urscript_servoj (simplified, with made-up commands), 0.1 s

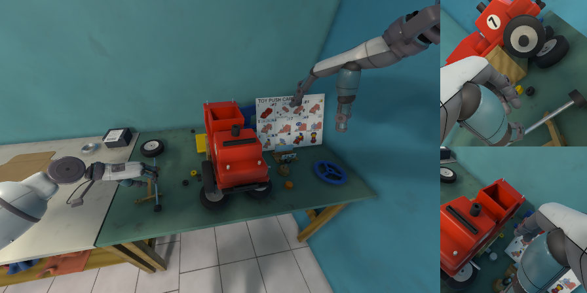R joints 94 79 -35 133 88 -88 37, 527 -317 1224, -1 0 -100, 97 26 -1, 119, tips 21 -14 152, 30 130 154, 6 130 155. L joints 53 66 -37 112 106 -45 -60, 629 234 886, 24 -28 -93, -21 92 -33, 24, tips 21 -36 153, 34 -80 154, 9 -80 154. Torso joints 448. Base. Head -9 41. Camera 215 -12 1412, 74 -11 -66, -15 -99 0
right: servoj([1.6422, 1.3740, -0.6025, 2.3263, 1.5283, -1.5417, 0.6474])
right: rq_move(0)
right: set_thumb([0.021, -0.014, 0.152])
right: set_index([0.030, 0.130, 0.154])
right: set_middle([0.006, 0.130, 0.155])
left: servoj([0.9180, 1.1434, -0.6535, 1.9618, 1.8480, -0.7853, -1.0543])
left: rq_move(204)
left: set_thumb([0.021, -0.036, 0.153])
left: set_index([0.034, -0.080, 0.154])
left: set_middle([0.009, -0.080, 0.154])
set_torso([0.448])
set_base([0.000, 0.000, 0.0000])
set_head([-0.1491, 0.7218])

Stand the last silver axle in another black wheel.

right: servoj([1.6451, 1.3720, -0.6014, 2.3250, 1.5290, -1.5447, 0.6474])
left: servoj([0.9241, 1.1359, -0.6732, 1.9511, 1.8459, -0.7743, -1.0649])
left: rq_move(203)
left: set_thumb([0.022, -0.036, 0.153])
left: set_index([0.034, -0.080, 0.155])
left: set_middle([0.009, -0.081, 0.155])
set_torso([0.447])
set_head([-0.1516, 0.7205])
